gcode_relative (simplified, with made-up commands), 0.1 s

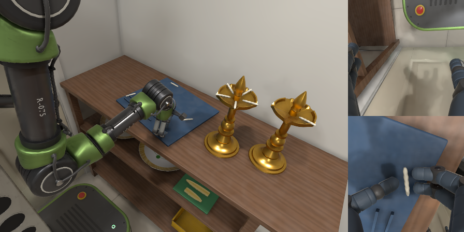R 411 -230 838, 0 0 -100, -97 -24 0, 17, tips 0 -18 130, 12 16 131, -12 16 131. L 159 206 655, 17 -3 -98, -97 17 -17, 126, tips 0 75 145, 12 -74 147, -12 -74 147. Base. Camera -74 -597 1466, 62 42 -67, 61 -79 7

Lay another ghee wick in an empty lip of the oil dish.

T1 G91 G1 X0.0 Y0.0 Z0.0 A0.0 B0.0 C0.0 S17.3
